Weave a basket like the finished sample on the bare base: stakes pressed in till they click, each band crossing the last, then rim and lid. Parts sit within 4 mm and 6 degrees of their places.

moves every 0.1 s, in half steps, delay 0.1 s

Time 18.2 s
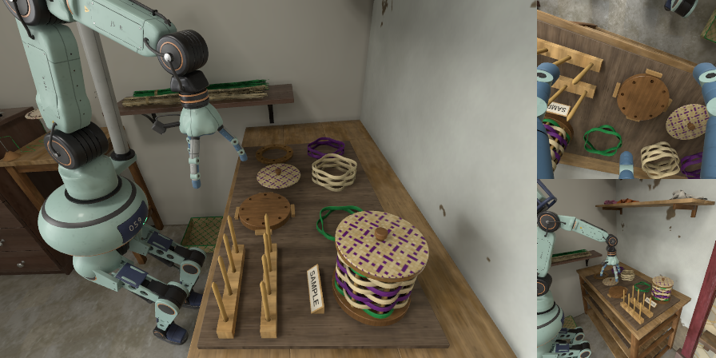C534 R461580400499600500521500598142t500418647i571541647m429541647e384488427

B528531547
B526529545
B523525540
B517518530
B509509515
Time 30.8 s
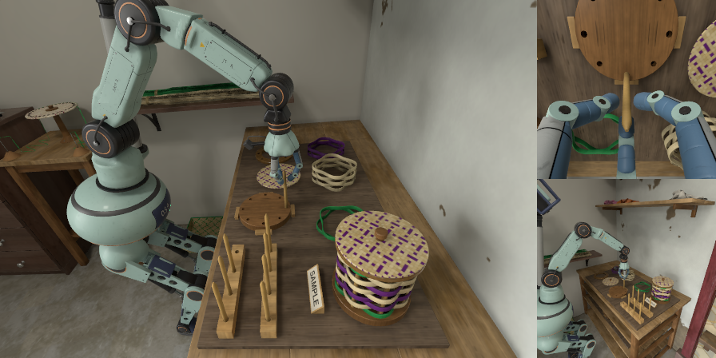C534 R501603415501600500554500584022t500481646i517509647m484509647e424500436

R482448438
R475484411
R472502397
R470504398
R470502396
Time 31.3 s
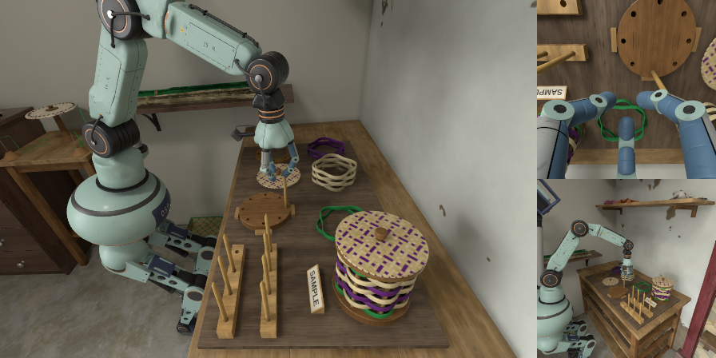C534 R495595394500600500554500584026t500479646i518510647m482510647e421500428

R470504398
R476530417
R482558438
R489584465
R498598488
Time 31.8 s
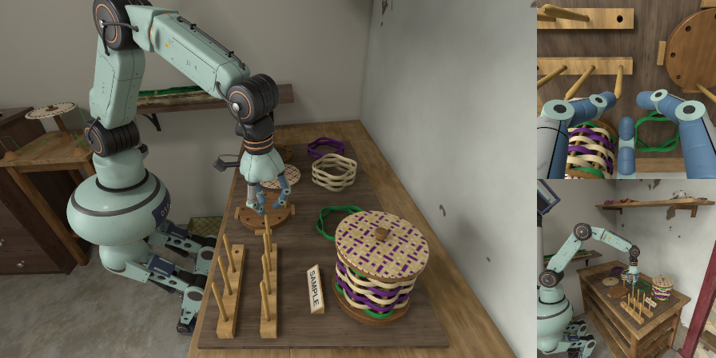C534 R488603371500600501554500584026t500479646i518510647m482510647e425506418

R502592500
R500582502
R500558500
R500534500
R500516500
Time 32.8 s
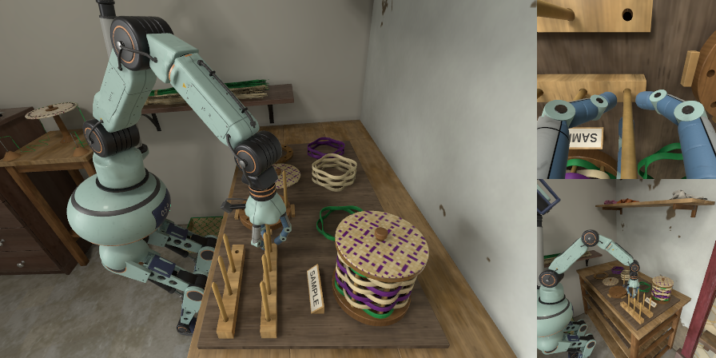C534 R488626371500600500554500584019t500482646i515509647m485509647e431513414

Rt500504500i495497499m505497499
Rt500505500i495497500m505497500
Rt500506500i495497500m505497500
Rt500505500i496498500m504497500
Rt500501499i498499499m502499499
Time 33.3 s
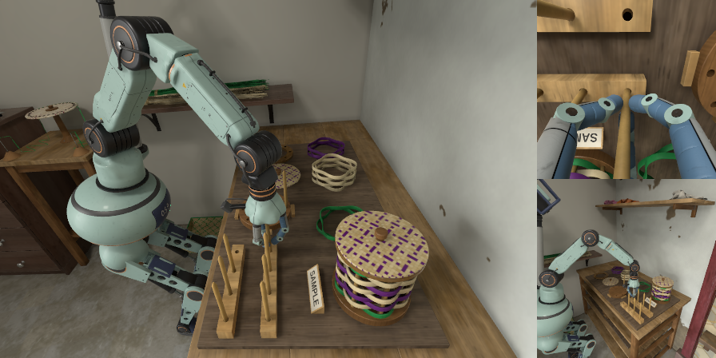C534 R488626371500600500554500584007t500488647i510506648m490505648e431513414

Rt500504497i494496496m506496496
Rt500507495i490494493m510494493
Rt500509496i488494493m511494493
Ri489495494
hold
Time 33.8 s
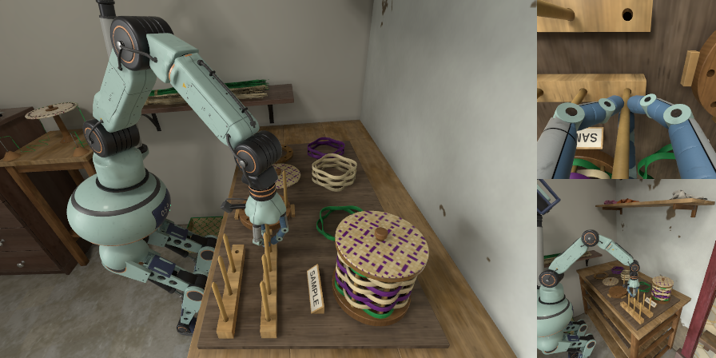C534 R488626371500600500554500584005t500488646i509505646m492505646e431513414

hold
R500490500i489494494
R500476500
R500454500
R499434504
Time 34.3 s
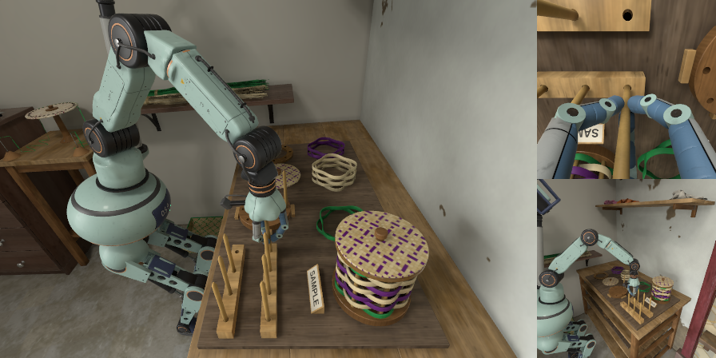C534 R488620371500600500554500584005t500489646i509505646m492505646e429510415

R493420518
R488420535500502500500
R480448565500504500500
R472480591500504500500
R471496603500506502500
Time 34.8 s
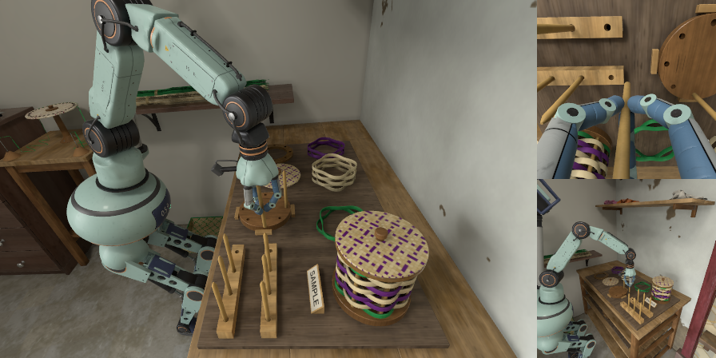C534 R484605384500600499556500583005t500489646i509505646m492505646e419499426

R473500607502506502500
R490502606502506500500
R509500602
R533500598502504502500
R551502588502506502500
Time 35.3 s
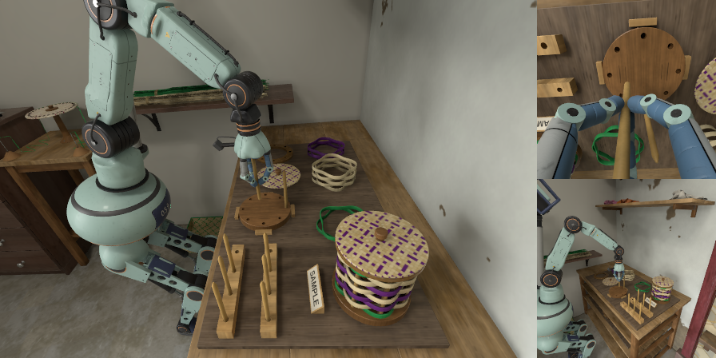C534 R484604413500600499560500580005t500489646i509505646m492505646e414494437

R564512579
R562526570502504500500
R541546543
R517560517
R505552503t500508496m509493494
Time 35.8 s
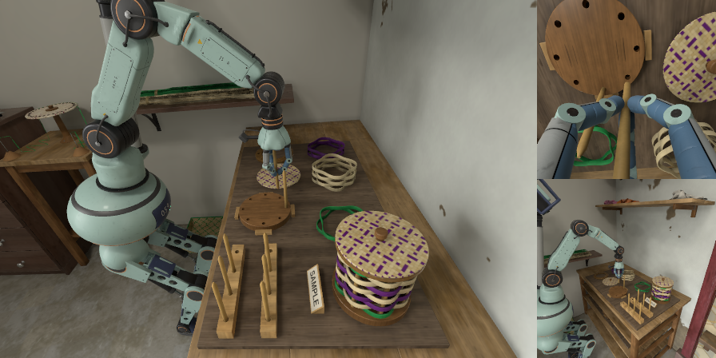C534 R496614428499600500562500578005t500489646i509505646m492505646e426501440

R500532500
R500514498
R500504498
hold
hold
R500502500
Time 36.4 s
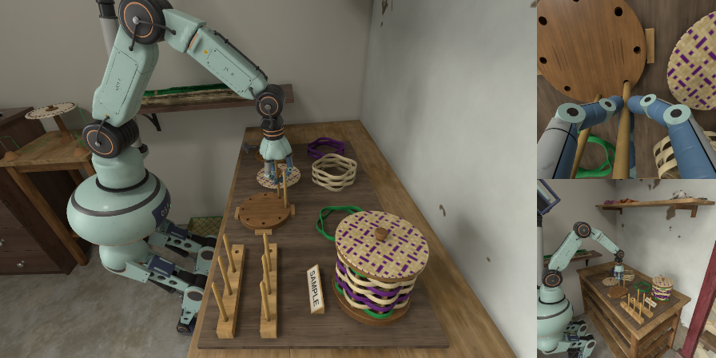C534 R496618428500600500562500578005t500489646i509505646m491505646e428503439

R502506498
R504510497
R502512498
R500512500
R500510500
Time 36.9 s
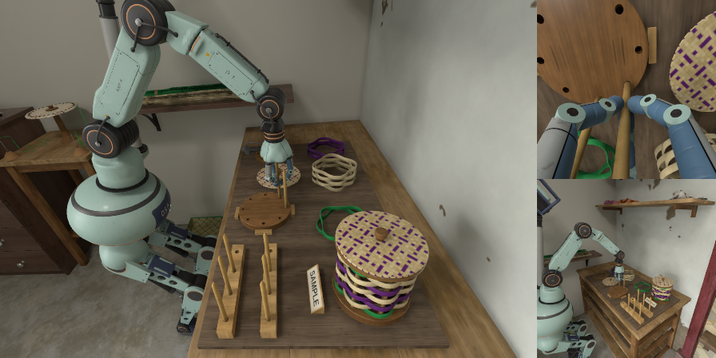C534 R497621428500600500562500578005t500489646i509505646m491505646e429504439

R500510500
R500510500
R500512500
R500512500
R500512500
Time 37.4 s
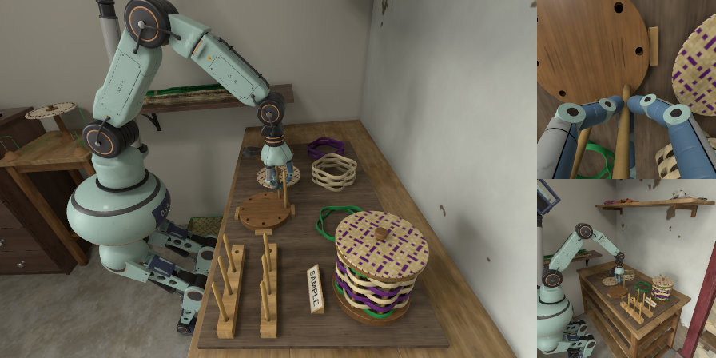C534 R497624428500600500562500578005t500489646i509505646m491505646e430505439

R500510500
R500512500
R500516500
R500518500
R500522498
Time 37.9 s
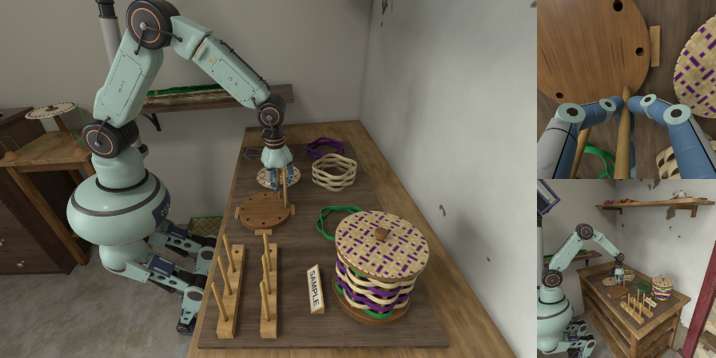C534 R497625428500600500562499578004t500489646i509505646m492504646e431506439

R500522498
R500500500m511495494
hold
hold
hold
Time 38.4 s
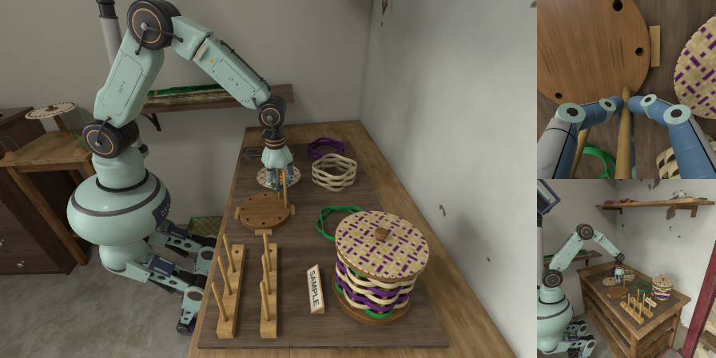C534 R497625428500600500562500578005t500489646i509505646m491504646e431506439

hold
hold
R500500500
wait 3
Rt500506497i492495495m508495496
Rt500502499i497498499m503498499
Rt500499500i501501500m499501500
Rt500497500i503502500m498502500
Rt500495500i504502500m496503500
hold
Rt500498500i503502500m497502500
Ri502501500m498501500
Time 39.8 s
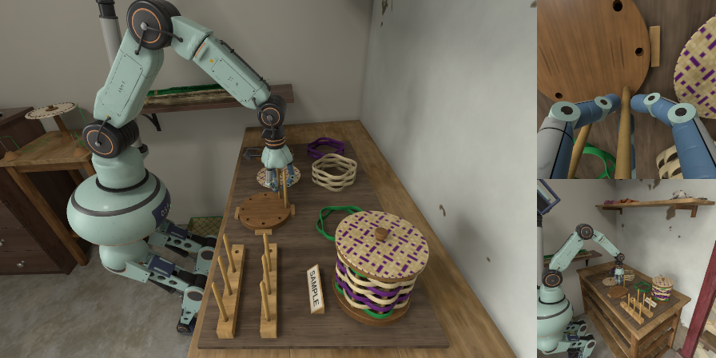C534 R497625428500600500562500578015t500483646i513507647m487507646e431506439

R500500500i502501500m498501500
R500492500
R500480498
R500458498
R498438500
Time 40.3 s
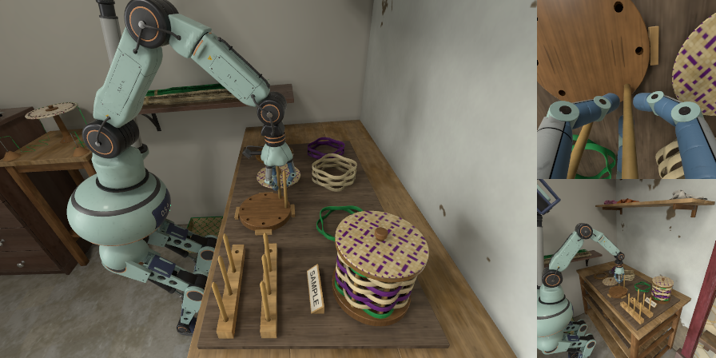C534 R497621427500600500562500578018t500483646i515509647m485508646e429504439

R498416500
R498404498t500496500i503502500m497502500
R494404489
R489414474
R475452444500498500500
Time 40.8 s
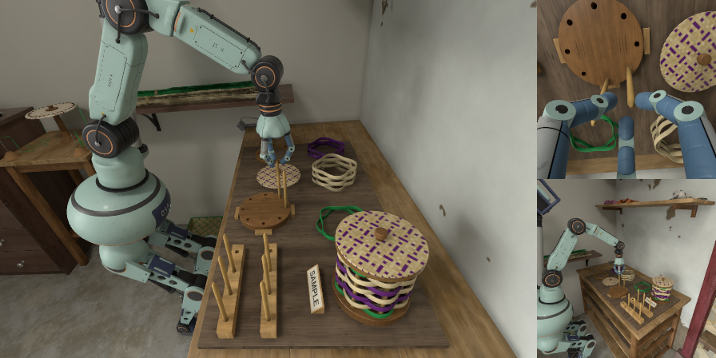C534 R495596425500600500562500578025t500479646i517510647m482510646e418496440

R464486417498496500500
R457500404498496500500
R457502404500496500500
R457502404500496500500
R457502404498496502500
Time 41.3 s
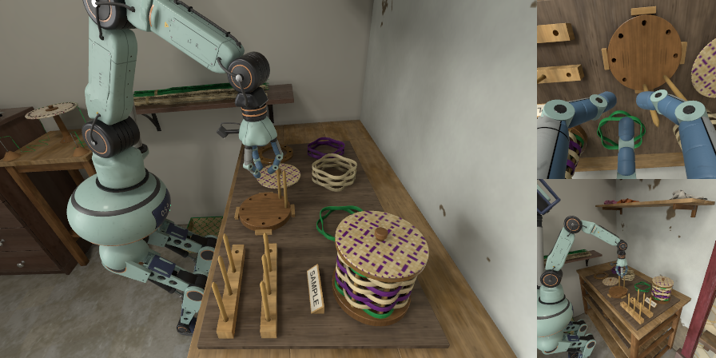C534 R484594400501600501559499581025t500479646i518511647m482510646e413494434

R458502406498496502500
R458502406498496500500
R457502404498496500500
R457500402498496500500
R458500406498496500500
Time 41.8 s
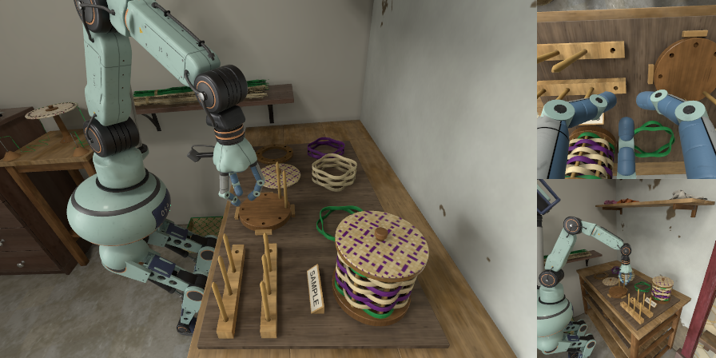C534 R472595373500600500556499583025t500479646i518511647m482510646e412495425

R459508410498496500500
R469536433
R481568455498498500500
R492590479
R499596494
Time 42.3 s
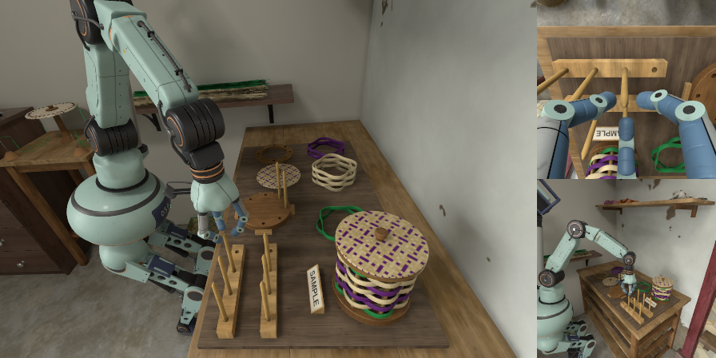C534 R465608357500600500554500584025t500479646i518511647m482510646e415501414

R500588500
R500572500
R500550500
R500530500
hold
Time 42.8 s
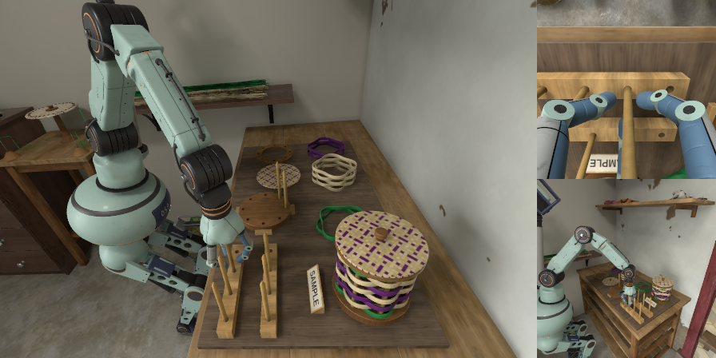C534 R465625357500600500554500584025t500479646i518511647m482510646e421507409

R500502502
hold
R500500500t500505500i496497500m504498500
hold
Rt500505500i495497500m504498500
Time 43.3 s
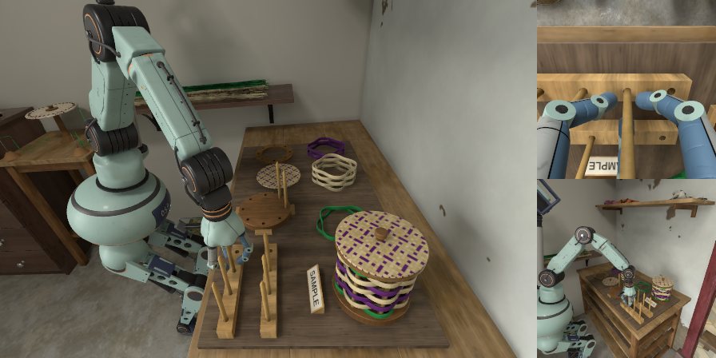C534 R465626357500600500554500584019t500483646i515509647m484509647e421507409

Rt500505500i495497500m504498500
Rt500505500i495497500m504498500
Rt500505500i495497500m504497500
Rt500505500i495497500m504497500
Rt500501500i498499499m501500500
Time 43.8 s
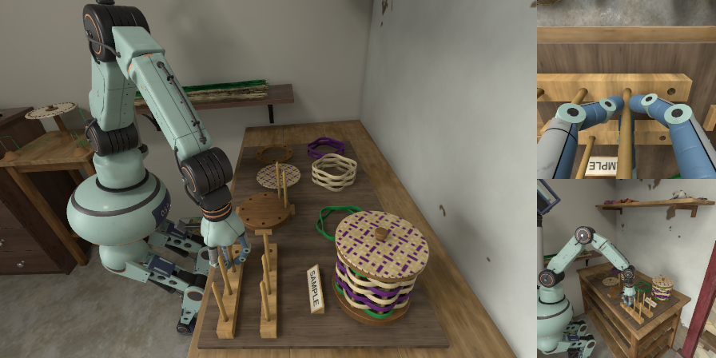C534 R465625357500600500554500584007t500489647i510505648m489506647e421507409

Rt500503498i495497497m505497497
Rt500506496i491495494m509495494
Rt500507496i490495494m510494494
Rm509495495
hold
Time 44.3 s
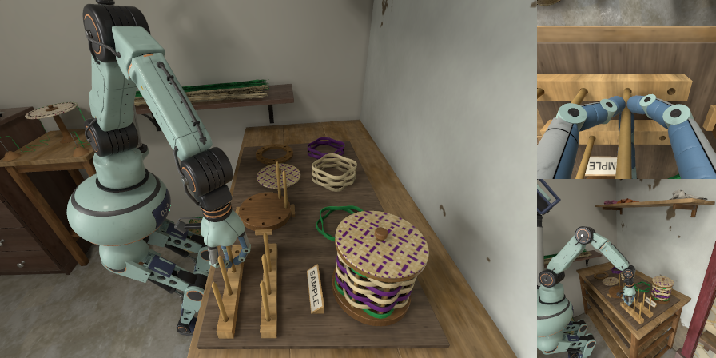C534 R465625357500600500554500584005t500490646i509505646m490506646e421507409

hold
R500490500
R500478500
R500460500t500507496i490495494m510495494
R500442502i490494494
R502424510
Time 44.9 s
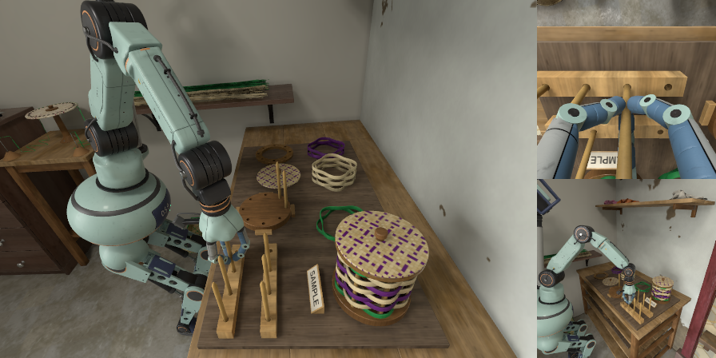C534 R465619357500600500554500584005t500490646i508505646m490506646e418504412

R503418524m510494494
R507442556
R512474585502498502500
R517492599
R515500601500498500500
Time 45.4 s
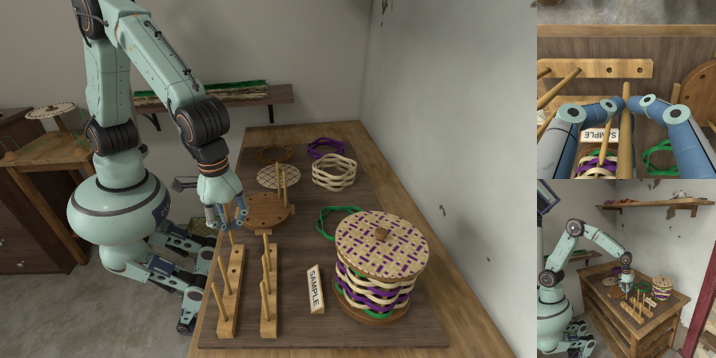C534 R467604371500600500553500585005t500490646i509504646m490506646e412495424

R513500601500498500500
R515500601502498500500
R519500598502498500500
R523500598
R526500597502498500500
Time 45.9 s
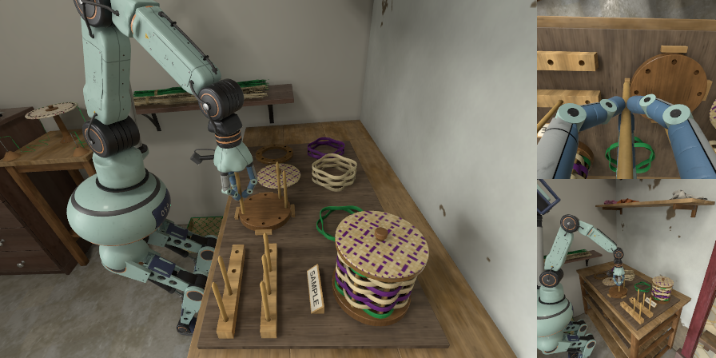C534 R472604399500600499552501586005t500490646i509504646m490506646e409491435

R530500596
R534500595502498502500
R538504593
R536518585502498500500
R533532575
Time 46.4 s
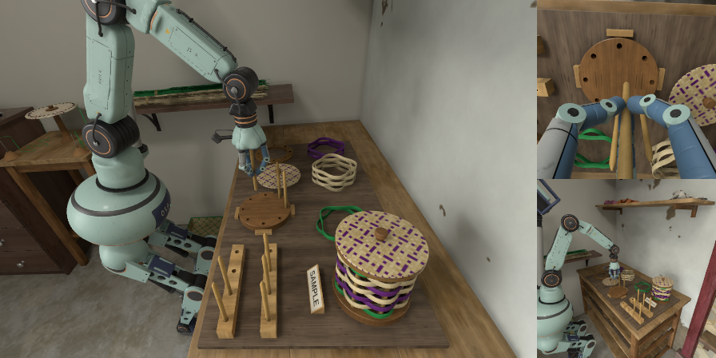C534 R481605425500600499550501586005t500490646i509504646m490506646e412492441

R521548545502498500500
R509558517
R500546502
R498528498
R500514498
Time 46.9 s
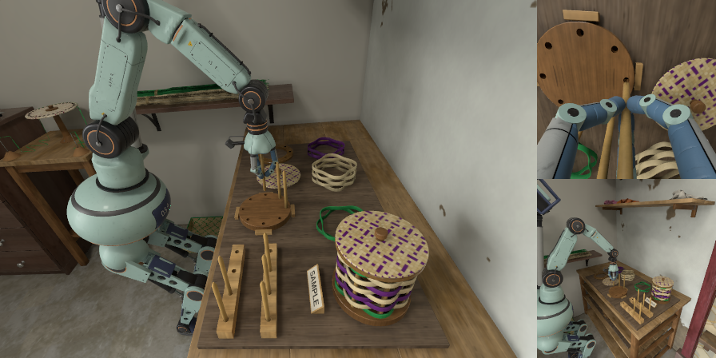C534 R484617434499600500549500587005t500490646i509504646m490506646e420497442

hold
hold
R500498500
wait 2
R500502500
R502506500
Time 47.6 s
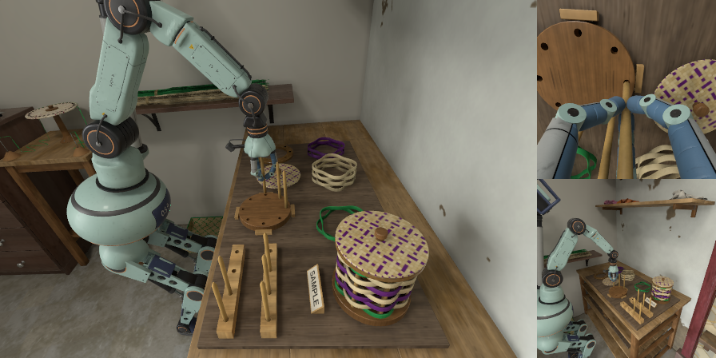C534 R484618433500600500549500587005t500490646i509504646m490506646e420497442

R502510500
R502512500
R500512500
R500512500
R500512500
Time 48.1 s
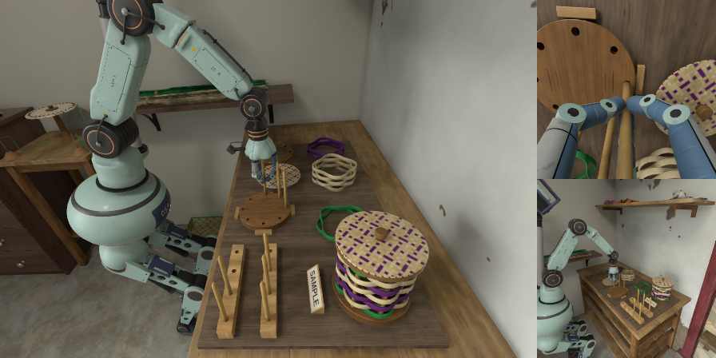C534 R485621433500600500549500587005t500490646i509504646m490506646e422498442

R500510502
R500510502
R500512500
R500512498
R500512500
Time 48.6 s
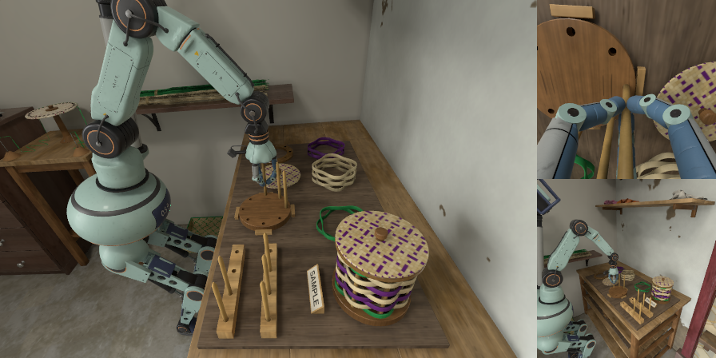C534 R485624434500600500549500587005t500490646i509504646m490506646e424500441

R498512500
R498516500
R500520500
R500522500
R500500500
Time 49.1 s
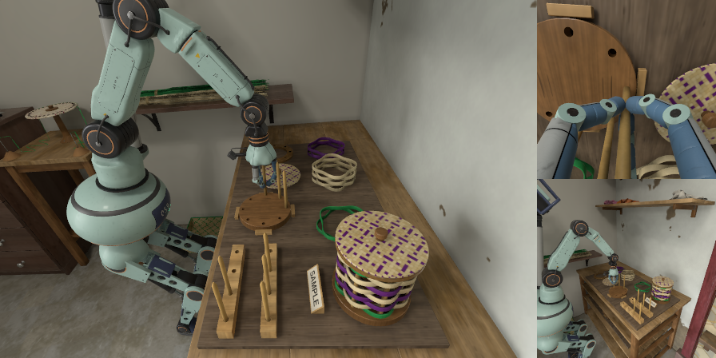C534 R485626434500600500549500587004t500490645i509503646m490506645e425500441

hold
hold
hold
hold
hold
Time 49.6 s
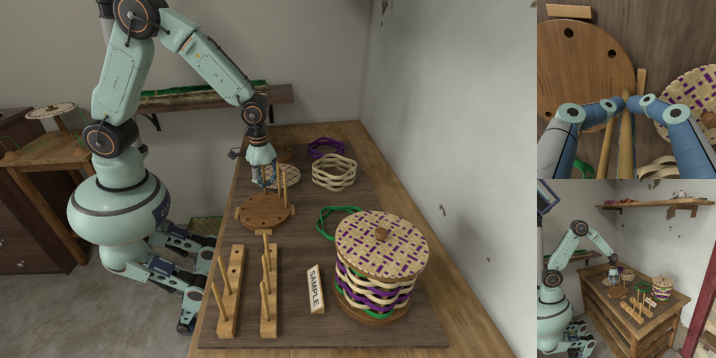C534 R485625434500600500549500587005t500490646i509504646m490506646e424500441

R500500500
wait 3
Rt500506497i491496495m508495495
Rt500503499i496498498m504498498
Rt500499500i501500500m499500500
Rt500497500i503501500m498501500
Rt500496500i504502500m496502500
hold
Rt500498500i503503500m498501500
Rt500498500i503503500
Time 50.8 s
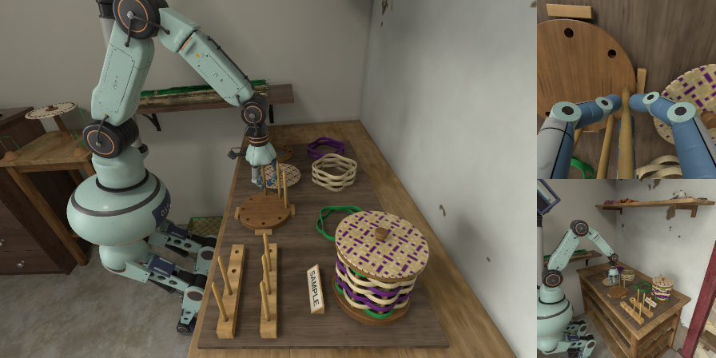C534 R485625434500600500549500587014t500485646i513506646m486509646e424500441

hold
R500494500t500498501m499500501
R500482500
R500462498
R500442500
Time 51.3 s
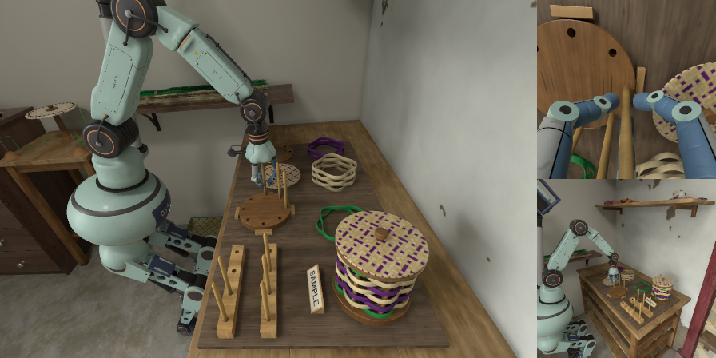C534 R485621434500600500549500587019t500483647i515508646m485509647e422498442

R500420500
R500406500t500497500i503502501m497502500
R500402490
R501412473t500497500
R503444442500502500500i501501500
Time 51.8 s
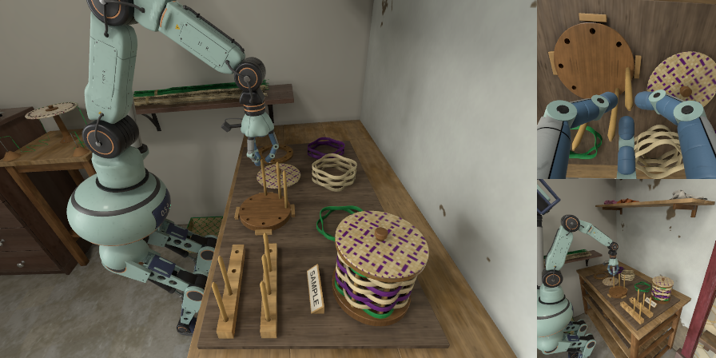C534 R485597431500600500549500587024t500480647i518510647m482510647e409491442

R504480414
R505500397
R504502393500502500500
R503502396
R503502398498502500500
